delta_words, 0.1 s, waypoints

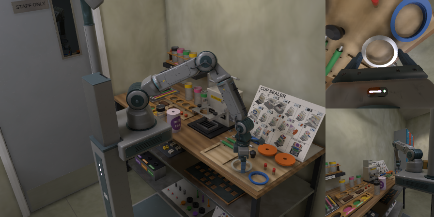R 335 986 1258, 0 100 0, -13 0 -99, 102. Base. Camera 1785, -3 46 89, 100 7 0

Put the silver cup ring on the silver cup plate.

R left 3 up 9 away 8 close 3 B500500500
